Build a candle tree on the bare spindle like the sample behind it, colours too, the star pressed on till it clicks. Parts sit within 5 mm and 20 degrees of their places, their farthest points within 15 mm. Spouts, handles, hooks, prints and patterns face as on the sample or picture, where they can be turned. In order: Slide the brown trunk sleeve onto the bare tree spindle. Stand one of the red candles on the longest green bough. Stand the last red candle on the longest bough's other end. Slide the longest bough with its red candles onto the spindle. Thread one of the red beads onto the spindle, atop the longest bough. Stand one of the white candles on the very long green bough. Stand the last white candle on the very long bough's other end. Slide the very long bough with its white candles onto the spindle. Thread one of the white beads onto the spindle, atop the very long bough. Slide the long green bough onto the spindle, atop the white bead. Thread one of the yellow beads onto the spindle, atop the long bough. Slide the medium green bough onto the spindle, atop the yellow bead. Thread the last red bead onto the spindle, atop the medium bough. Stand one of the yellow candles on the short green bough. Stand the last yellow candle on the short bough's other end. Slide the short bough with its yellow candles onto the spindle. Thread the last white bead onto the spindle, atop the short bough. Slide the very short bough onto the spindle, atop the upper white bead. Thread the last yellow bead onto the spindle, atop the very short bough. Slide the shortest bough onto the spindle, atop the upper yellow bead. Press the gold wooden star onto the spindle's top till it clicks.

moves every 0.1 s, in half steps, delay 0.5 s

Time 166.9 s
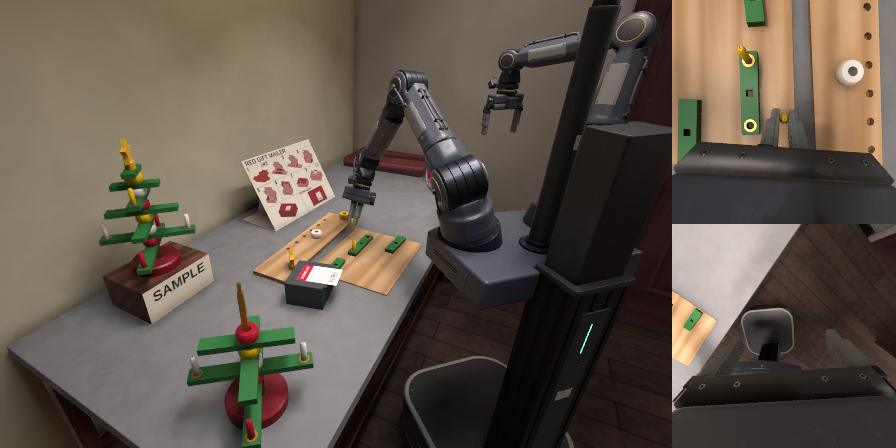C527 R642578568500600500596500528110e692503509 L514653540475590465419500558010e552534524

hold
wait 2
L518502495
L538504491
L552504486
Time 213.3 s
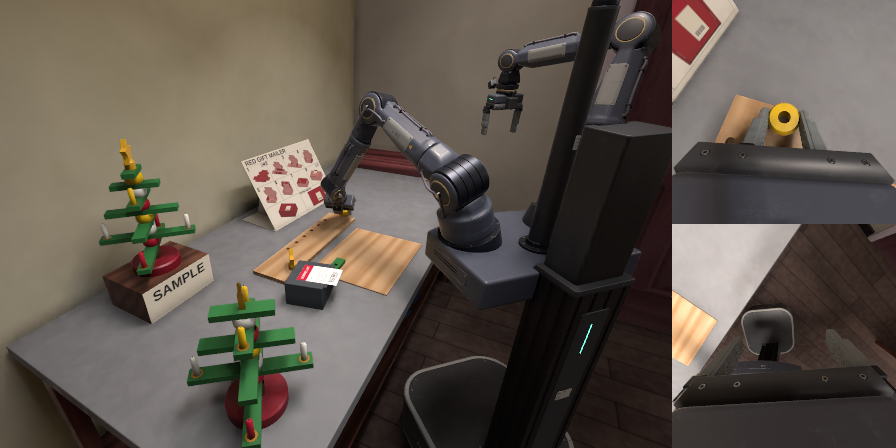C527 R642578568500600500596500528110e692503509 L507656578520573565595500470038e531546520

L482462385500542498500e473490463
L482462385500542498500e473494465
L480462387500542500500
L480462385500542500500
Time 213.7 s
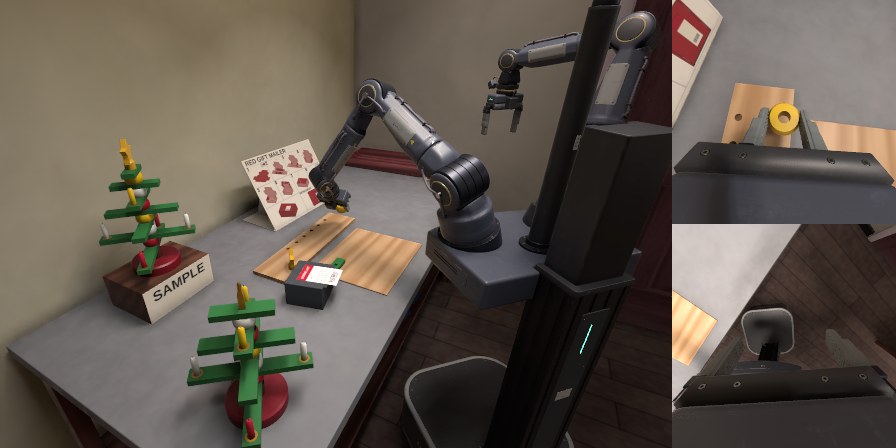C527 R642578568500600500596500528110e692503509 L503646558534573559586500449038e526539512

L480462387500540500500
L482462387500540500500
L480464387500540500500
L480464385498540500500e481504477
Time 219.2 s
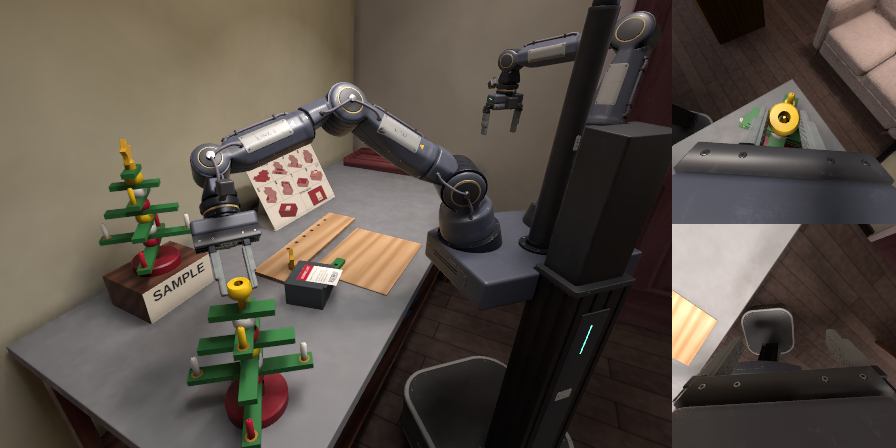C527 R642578568500600500596500528110e692504509 L459599371528573438409500459038e503538454

hold
L502500500
hold
hold
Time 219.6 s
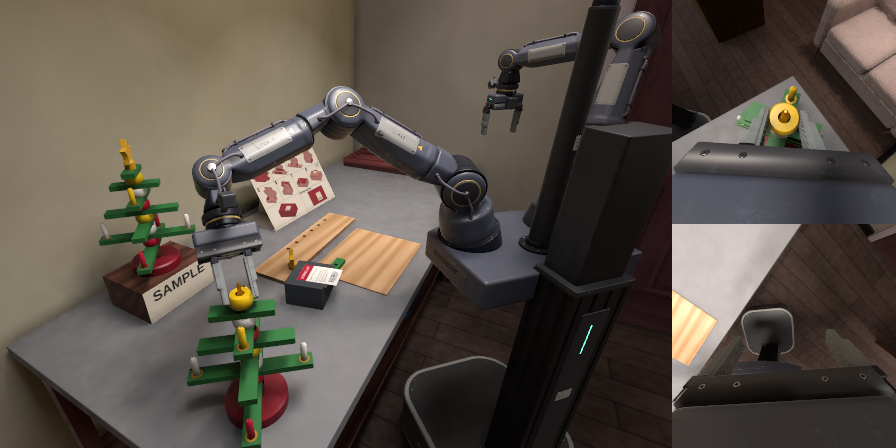C527 R642578568500600500596500528110e692504509 L459605371528573438409500459038e502540453

hold
hold
L498484510
L493470522
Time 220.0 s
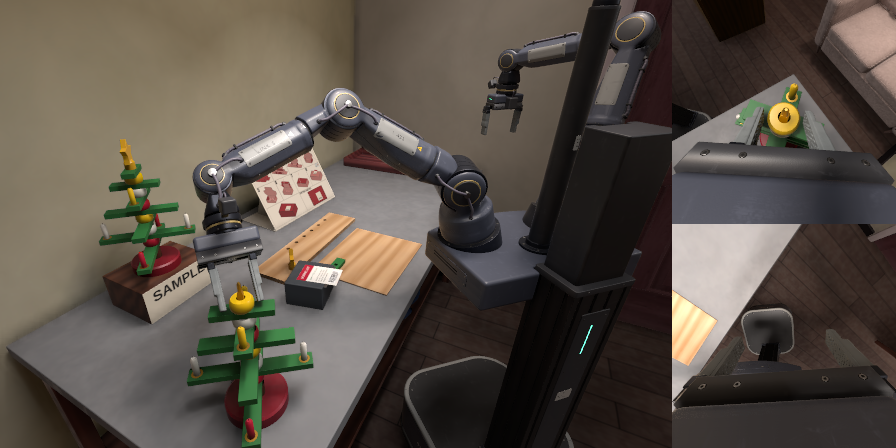C527 R642578568500600500596500528110e692504509 L459606371528573438409500459052e502541453

L489458536500502500500
L491460544500504500487
L502480562500508502500
L519506577502512502500
L531526587502516500500
L535534591504518500500e544454555
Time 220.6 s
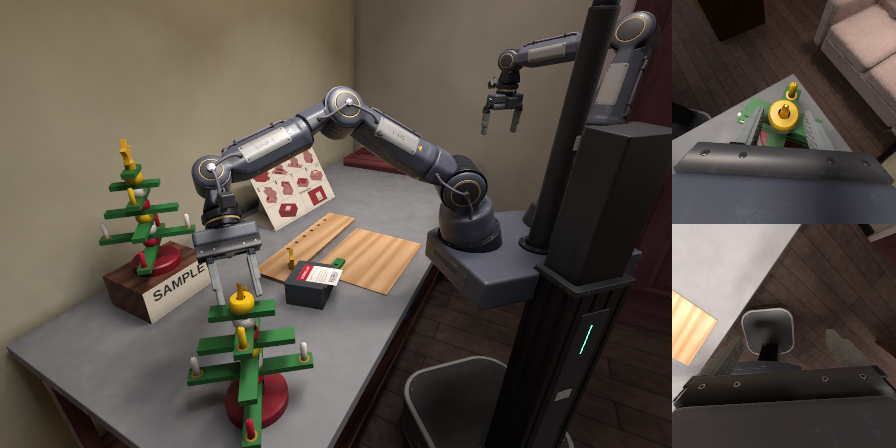C527 R642578568500600500596500528110e692504509 L457602374528573438409500459052e503538455

L537540595504520500500
L537538591504520500500
L539540593504520502500
L539540593504520502500
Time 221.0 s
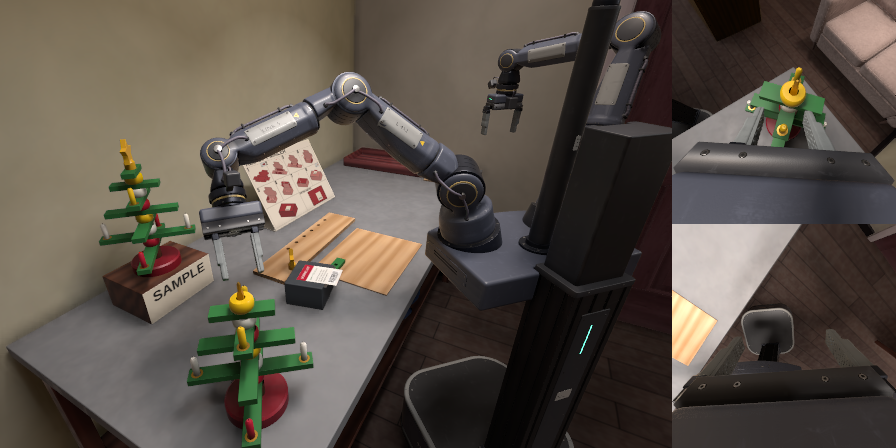C527 R642578568500600500596500528110e692504509 L459600388523574437406500465040e510529465

L539540593504520500500
L537540591504520500500
L537540593504520500500
L537540595504520500500
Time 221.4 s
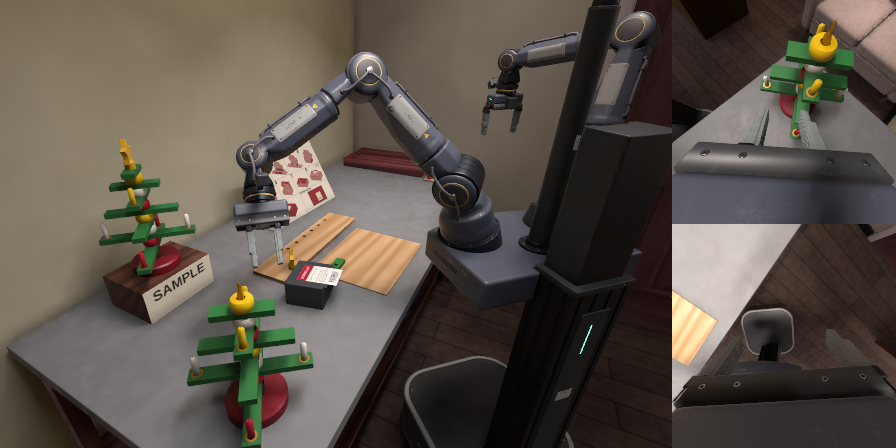C527 R642578568500600500596500528110e692504509 L466608408514575436402500480039e519521473

L537540591504518500500
L537540593504520500500
L537540595504520500500
L537540593504520500500
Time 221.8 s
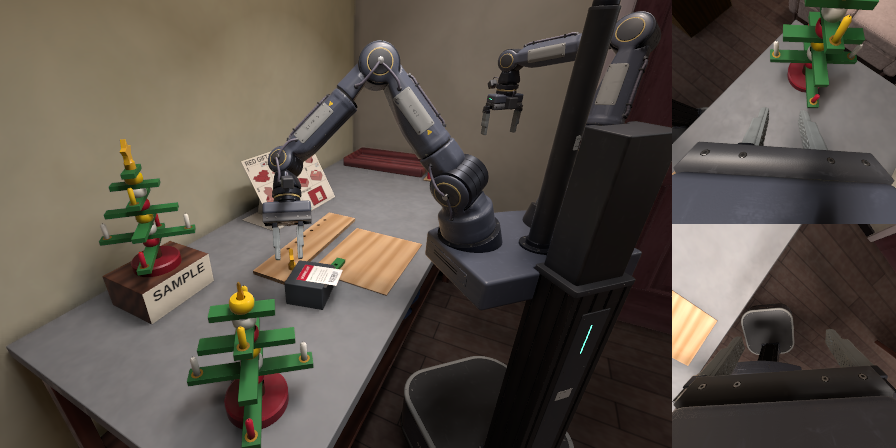C527 R642578568500600500596500528110e692504509 L474617428503577436400500494039e527516479

L537540593504520498500e522514557
L537540593504520498500e522518559
L537540595504520500500
L537540593504520500500
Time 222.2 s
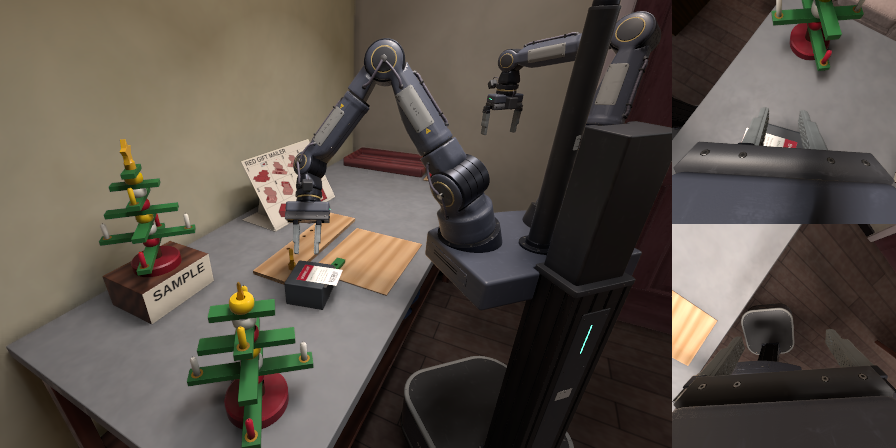C527 R642578568500600500596500528110e692503509 L482626448494578438400500509039e531516488

L537540593504520498500
L537540593504520498500
L535546587504518498500
L528550573504516500500
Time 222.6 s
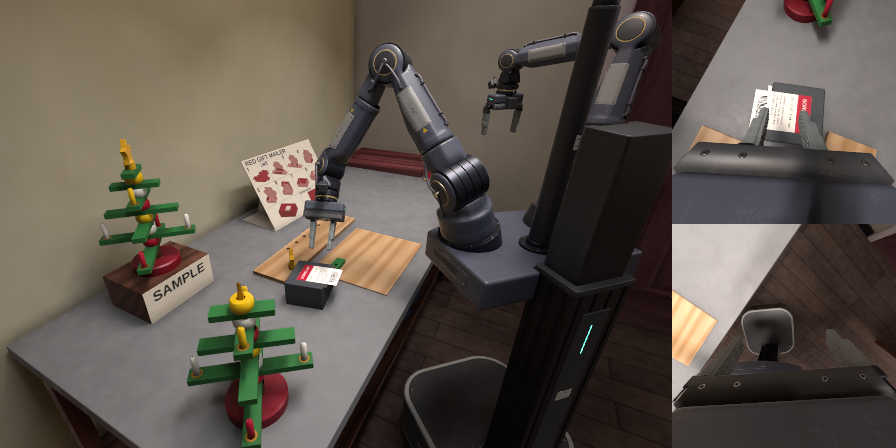C527 R642578568500600500596500528110e692503509 L489634468486580441403500524039e536520500

L518548547502510500500
L509538518
L502524502
hold
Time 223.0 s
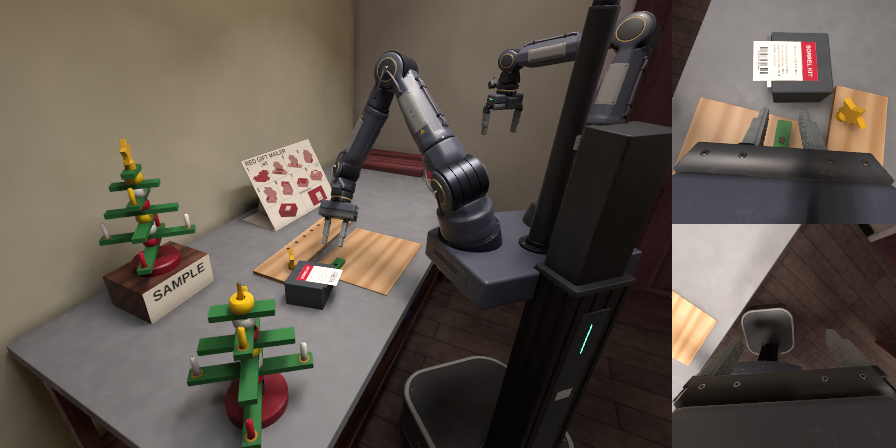C527 R642578568500600500596500528110e692503509 L497643487478581446407500538039e541525511

hold
hold
hold
hold
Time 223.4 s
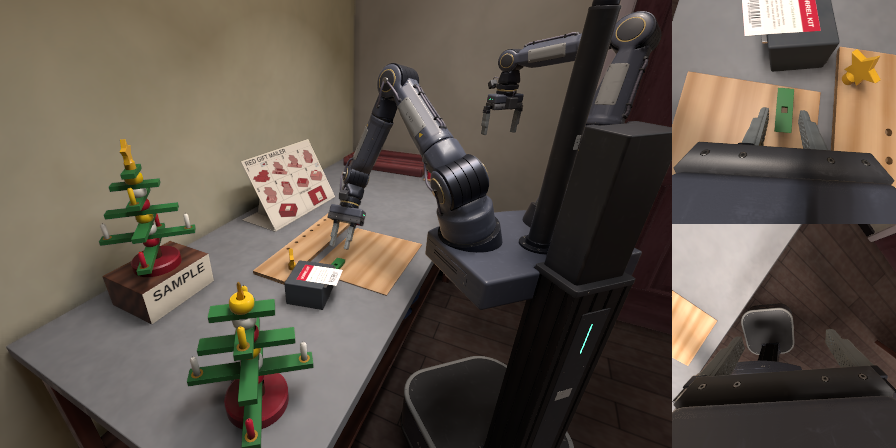C527 R642578568500600500596500528110e692503509 L500653496475582448410500543039e542532518

L500498498
L498498498
hold
L500498498
hold
L502502498
L502518500
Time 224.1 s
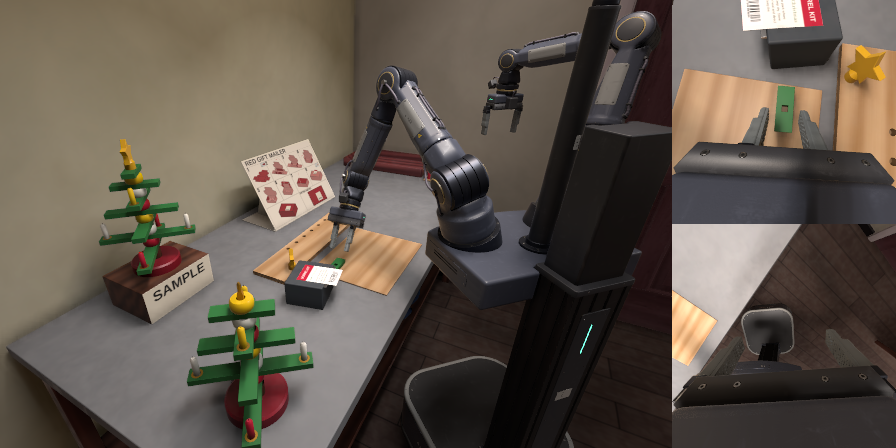C527 R642578568500600500596500528110e692503509 L500653496475582448410500543039e542532518

L500534500
L500542502
L500542500
L502538500
L500530498
L500516498
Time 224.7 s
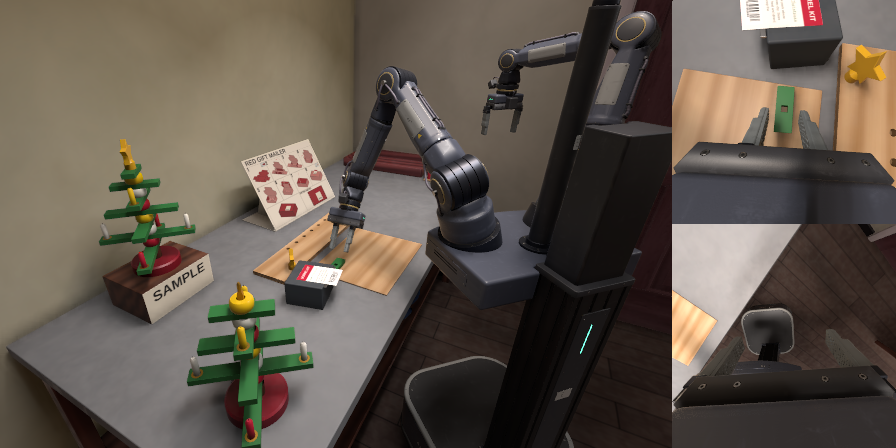C527 R642578568500600500596500528110e692503509 L500655496475582448410500543039e541535520

hold
L502500500
L502498500502500500461
hold
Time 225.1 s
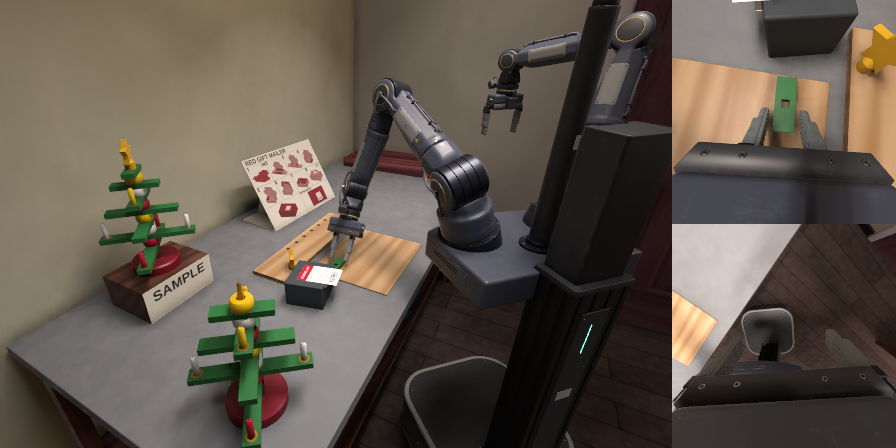C527 R642578568500600500596500528110e692503509 L500664496475582448410500543039e540543524

hold
hold
hold
hold
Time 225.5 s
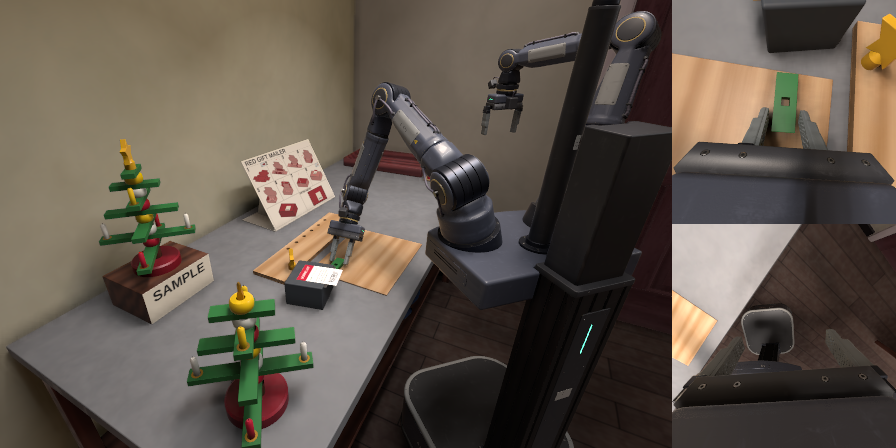C527 R642578568500600500596500528110e692503509 L500665496475582448410500543039e540543524

hold
hold
L502480496
L502456496
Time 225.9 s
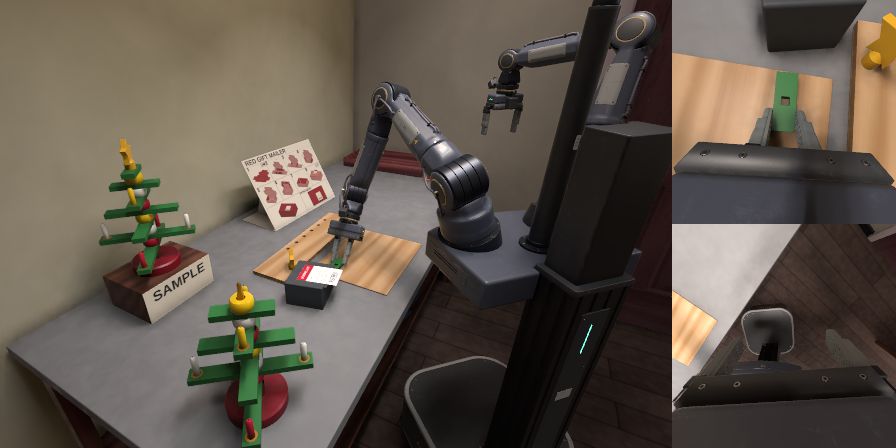C527 R642578568500600500596500528110e692503509 L500665496476582448410500543029e540543524

L502426496500498500500
L500410492498494500500
L491408470500490500500
L484420442500486500500
L475432417500484500500
L471446407498486500500
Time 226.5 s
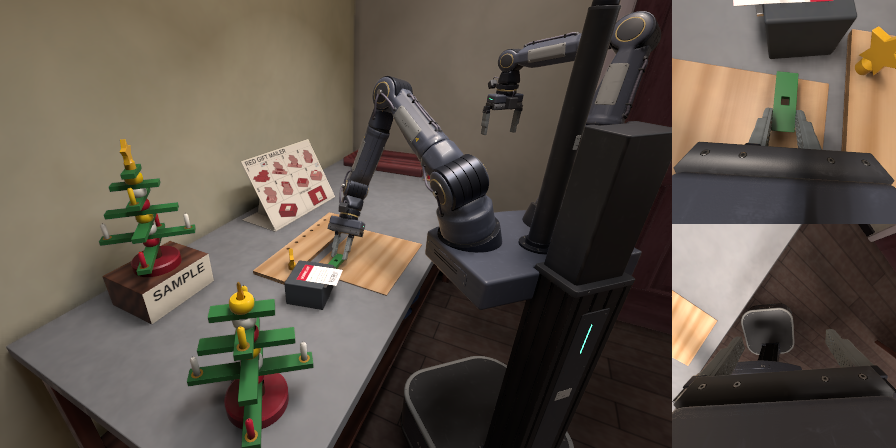C527 R642578568500600500596500528110e692503509 L500657496476582448409500542029e541535520

L469450401498486500500
L471450401500486500500
L471450401500486500500
L471450401498486500500e494476440
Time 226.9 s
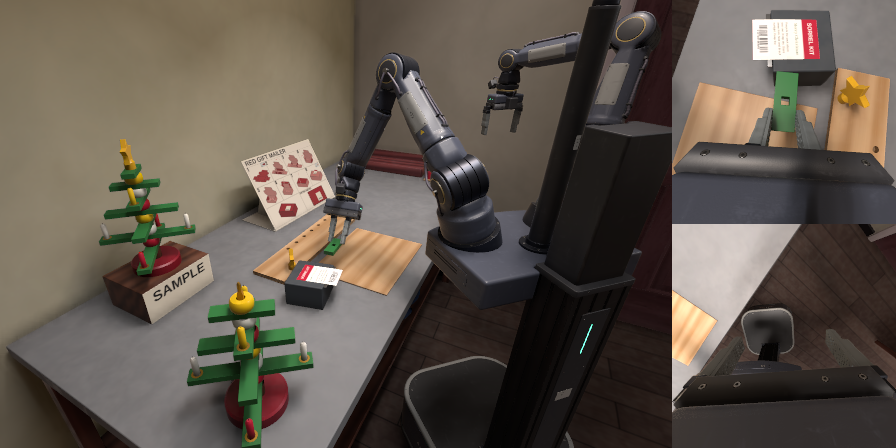C527 R642578568500600500596500528110e692503509 L497640485481582447406500534029e540521505

L469450403498486500500
L469448403500484502500
L469448401500484502500
L471450401498486500500
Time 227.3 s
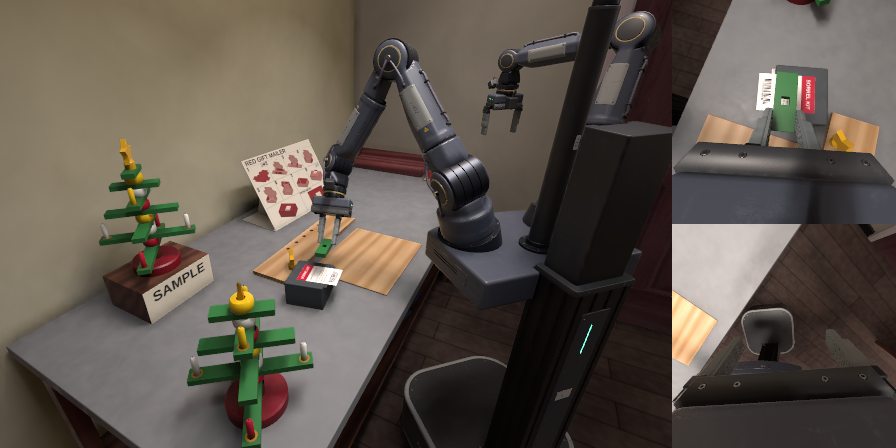C527 R642578568500600500596500528110e692503509 L490630465486582445403500524029e537514489

L471450403498486500500
L471450403500486500500
L471450403500486500500
L471450403500486502500
